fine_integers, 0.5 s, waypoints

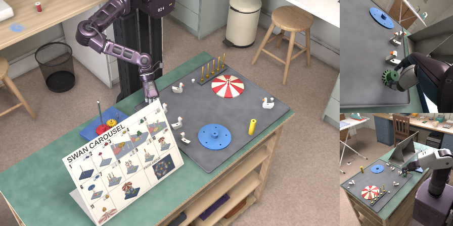R 440 -351 834, 0 0 -100, 92 -39 0, 17, tips 13 19 104, 13 60 105, 5 36 62, -8 33 55, -18 33 50. Base. Camera 1455 -1178 2197, -50 45 -74, 67 74 0
43981,-35132,83381,-26151,-17408,-36,1734,1263,1850,10383,1314,6046,10494,540,3642,6208,-818,3346,5537,-1795,3291,5010,0,0,0

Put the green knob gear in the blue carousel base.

44024,-35085,83235,-26157,-17418,-38,1123,1253,2246,10450,1300,5564,10486,538,3649,6246,-820,3352,5578,-1779,3296,5053,-7,18,1
